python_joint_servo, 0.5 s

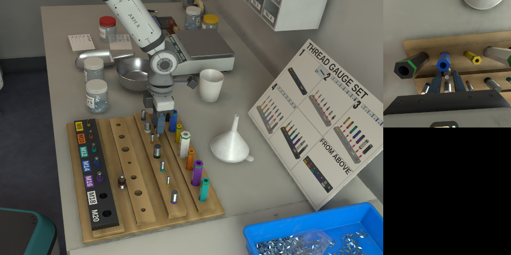R joints -14 52 94 0 34 -8, 621 137 47, 0 0 -100, 37 -93 0, 27. Torso joints 518. Base. Camera 694 -756 782, 2 77 -63, 99 6 10
arm.servo_j([-0.240, 0.909, 1.638, 0.003, 0.596, -0.142])
arm.gripper.move(0.027)
torso.move(0.518)
base.move(0.000, 0.000, 0.000)

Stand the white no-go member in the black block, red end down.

arm.servo_j([-0.240, 0.908, 1.637, 0.003, 0.597, -0.142])
arm.gripper.move(0.000)
